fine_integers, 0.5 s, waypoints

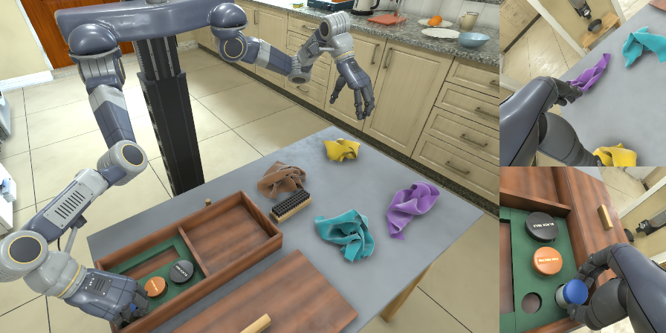R 619 -356 62, 0 0 -100, 58 81 0, 28, tips 14 23 125, 23 67 126, 7 64 124, -10 43 56, -22 42 51. L 474 388 229, 0 0 -100, -100 0 0, 96, tips 15 12 123, 21 -106 124, 4 -106 125, -13 -107 122, -28 -104 102. Base. Camera 975 -264 654, -65 39 -65, 53 85 -3
61856,-35591,6225,9621,29877,-12,2751,1444,2309,12467,2336,6691,12569,661,6428,12438,-1010,4296,5593,-2205,4200,5073,47443,38820,22917,22216,-22183,-11,9600,1507,1202,12308,2108,-10567,12423,399,-10621,12530,-1252,-10690,12154,-2812,-10438,10222,0,0,0

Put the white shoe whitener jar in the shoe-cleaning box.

61852,-35612,5733,7640,30461,-20,1288,1556,3862,12142,2212,5832,12347,648,6097,12314,-1022,4320,5585,-2169,4201,5064,47410,38864,22932,22229,-22191,4,9600,1507,1202,12308,2108,-10567,12423,399,-10621,12530,-1252,-10690,12154,-2812,-10438,10222,6,1,3
